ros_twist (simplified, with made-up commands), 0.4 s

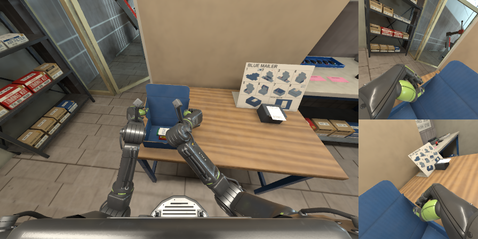R 516 -45 194, 83 25 -50, 28 -96 -1, 0, tips 15 41 123, 16 56 126, 3 54 125, -12 49 121, -28 49 109. L 526 173 192, 78 -37 -51, -43 -90 1, 0, tips 19 -40 124, 25 -55 127, 4 -53 124, -12 -51 121, -28 -49 109. Base. Head 0 50. Camera 100 1 624, 64 0 -77, 0 -100 0

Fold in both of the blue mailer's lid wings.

right_twist: {linear: {x: -0.009, y: -0.005, z: 0.001}, angular: {x: -0.01, y: -0.03, z: -0.03}}
right_gripper: {position: 0.000}
right_thumb: {thumb_x: -0.005, thumb_y: -0.040, thumb_z: 0.020}
right_index: {index_x: -0.004, index_y: 0.036, index_z: 0.017}
right_middle: {middle_x: -0.001, middle_y: 0.018, middle_z: 0.008}
right_ring: {ring_x: 0.000, ring_y: 0.000, ring_z: 0.000}
right_little: {little_x: 0.000, little_y: 0.000, little_z: 0.000}
left_twist: {linear: {x: 0.000, y: 0.003, z: 0.001}, angular: {x: -0.01, y: -0.02, z: -0.06}}
left_gripper: {position: 0.000}
left_thumb: {thumb_x: 0.002, thumb_y: 0.043, thumb_z: 0.022}
left_index: {index_x: 0.008, index_y: -0.037, index_z: 0.018}
left_middle: {middle_x: -0.001, middle_y: -0.008, middle_z: 0.002}
left_ring: {ring_x: -0.001, ring_y: 0.004, ring_z: 0.001}
left_little: {little_x: 0.000, little_y: 0.000, little_z: 0.000}
cmd_vel: {linear: {x: 0.000, y: 0.000}, angular: {z: 0.000}}
head: {pan: 0.00, tilt: 0.00}
